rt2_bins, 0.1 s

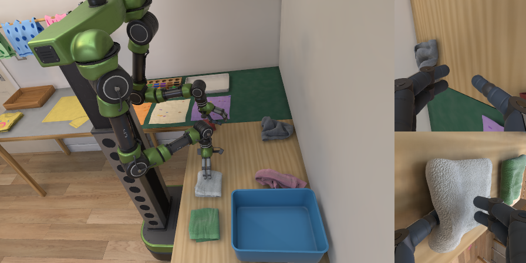R 312 -134 41, 0 -67 -75, 0 -75 67, 36, tips 0 -27 145, 12 26 146, -12 26 147. L 380 185 111, 68 -15 -72, -70 15 -69, 30, tips 0 24 146, 12 -23 147, -12 -24 147. Base. Camera 508 -933 1062, -18 73 -66, 98 9 -17

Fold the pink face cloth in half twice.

0 127 133 128 128 128 128 162 128 128 128 128 128 128 128 128 128 128 128 128 128 128 128 193 128 128 128 128 128 128 128 128 128 128 128 128
